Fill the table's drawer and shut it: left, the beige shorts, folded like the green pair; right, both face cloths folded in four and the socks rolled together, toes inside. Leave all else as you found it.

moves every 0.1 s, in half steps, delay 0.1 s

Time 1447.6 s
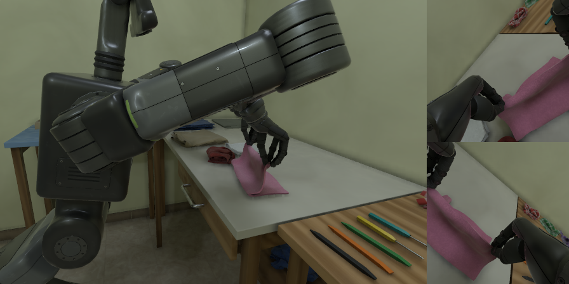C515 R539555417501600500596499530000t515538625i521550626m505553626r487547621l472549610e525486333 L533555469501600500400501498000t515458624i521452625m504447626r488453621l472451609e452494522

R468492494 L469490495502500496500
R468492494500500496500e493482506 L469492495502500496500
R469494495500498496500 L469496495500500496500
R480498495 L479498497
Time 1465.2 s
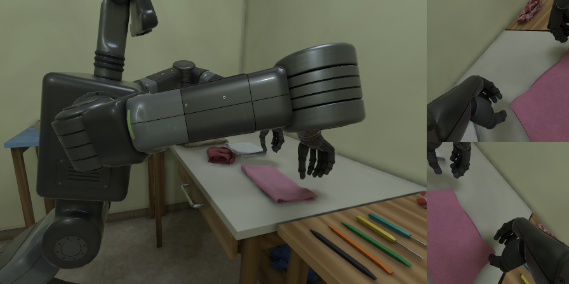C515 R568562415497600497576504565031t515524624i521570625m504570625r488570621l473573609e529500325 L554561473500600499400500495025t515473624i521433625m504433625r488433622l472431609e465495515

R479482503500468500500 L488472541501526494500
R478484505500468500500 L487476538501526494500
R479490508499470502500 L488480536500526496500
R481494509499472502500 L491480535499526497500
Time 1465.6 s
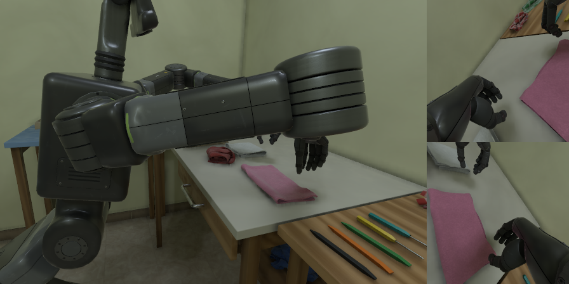C515 R564558416498600497559504581031t515524624i521570625m504570625r488570621l473573609e528501322 L552556482505600499401505514025t515473624i521433625m504433625r488433622l472431609e456498521

R480496511499474502500e503504508 L490482533498526499500
R479494512497474501500 L489484530499524497500
R477494516498474499500 L489482528499524497500
R476496520499472502500 L489486528501524498500
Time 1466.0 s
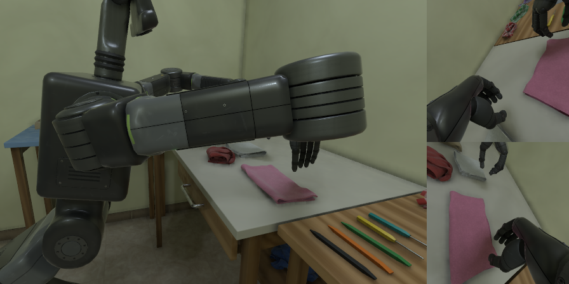C515 R560557419498600495542505591031t515524624i521570625m504570625r488570621l473573609e529502324 L550553489506600497405507531025t515473624i521433625m504433625r488433622l472431609e451502524

R477496521499472502500 L493486525501524498500
R479496521497474501500 L491488524500524500500
R478496523498474499500 L492488523498524499500
R478498523500476500500 L494492519499524497500
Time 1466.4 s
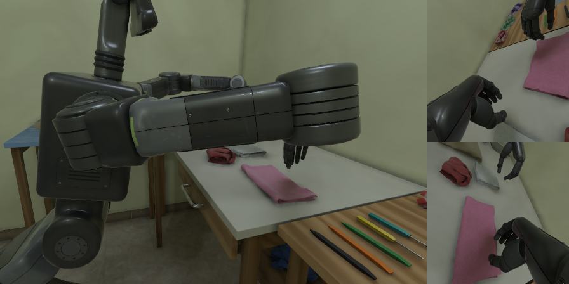C515 R556557423499600493523507597031t515524624i521570625m504570625r488570621l473573609e530504328 L549550495506600496412508547025t515473624i521433625m504433625r488433622l472431609e449505526

R485498513499484502500 L496494509
L497496501
hold
hold
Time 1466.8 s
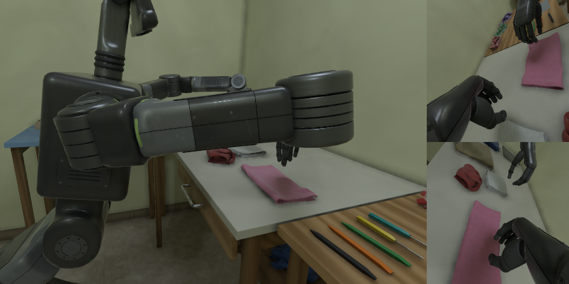C515 R553557426499600492511508599031t515524624i521570625m504570625r488570621l473573609e531505331 L548549498507600494418509556025t515473624i521433625m504433625r488433622l472431609e449507526

hold
R498498499
R495500511501496498500
R490500533500490500500
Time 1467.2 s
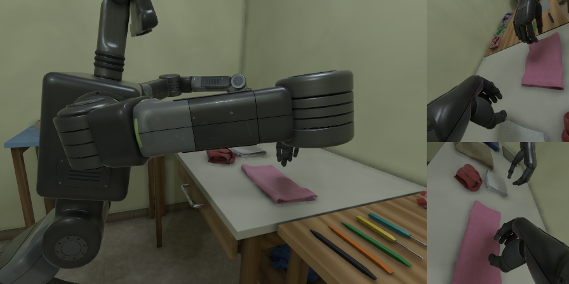C515 R553557427499600492511508599031t515524624i521570625m504570625r488570621l473573609e531506331 L548549498507600495418509556025t515473624i521433625m504433625r488433622l472431609e449507526

R485502548500486500500e506502553 L499498497500502500500
R484504554498486499500
R485506552498486499500
R484508550498484499500
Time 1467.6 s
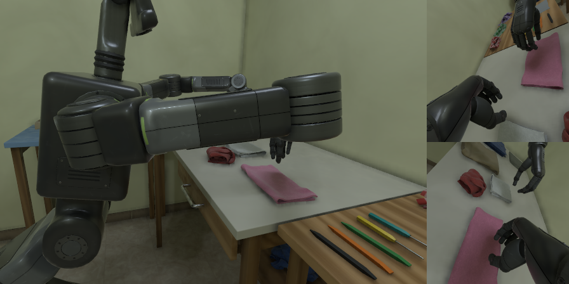C515 R550558437500600491502509600031t515524624i521570625m504570625r488570621l473573609e532506340 L548549498507600494418509557025t515473624i521433625m504433625r488433622l472431609e449507526

R485508548500484500500
R484510545500484500500
R486510546500484500500
R486510544498486499500e494510557
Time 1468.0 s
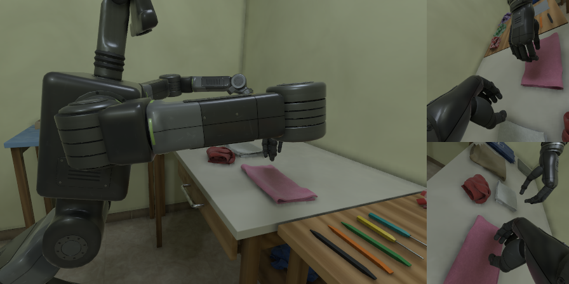C515 R547560447501600491490510599031t515524624i521570625m504570625r488570621l473573609e532509351 L548549498507600494418509557025t515473624i521433625m504433625r488433622l472431609e449507526

R486512546498488499500e491508558 Le501494498
R486514546498490499500e489510559
R486518546500492500500e488516556
R486520546501494498500
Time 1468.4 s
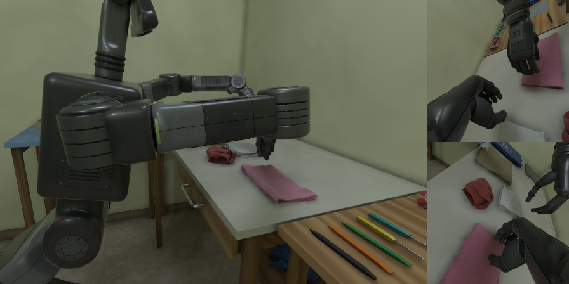C515 R545563457502599489482511598031t515524624i521570625m504570625r488570621l473573609e530511363 L548549498507600494418509557025t515473624i521433625m504433625r488433622l472431609e449506526

R488522541501494498500
R490520531498494499500
R494522519498496499500
R496520509
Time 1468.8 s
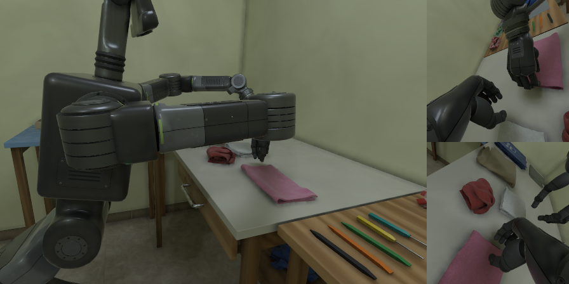C515 R543568465503599488477512597031t515524624i521570625m504570625r488570621l473573609e527515373 L548549498507600494418509557025t515473624i521433625m504433625r488433622l472431609e449506526

R497518501
R498516499
R499518497
R498518499
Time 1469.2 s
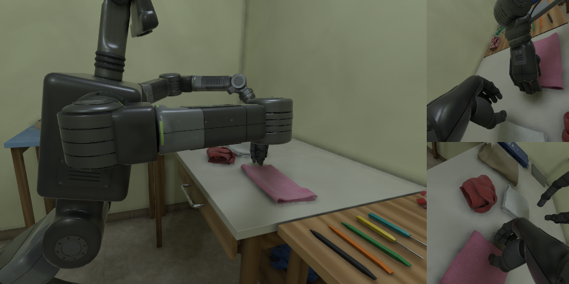C515 R543573466503599488477512597031t515524624i521570625m504570625r488570621l473573609e527517375 L548549498507600494418509557025t515473624i521433625m504433625r488433622l472431609e449506526

R498514499
hold
hold
R497496497
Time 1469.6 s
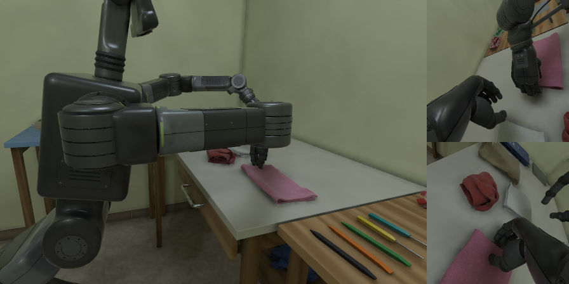C515 R543575466503599488477512597031t515524624i521570625m504570625r488570621l473573609e527519375 L548549498507600494418509557025t515473624i521433625m504433625r488433622l472431609e449506526

hold
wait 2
R499498497
R499502497
R500506496
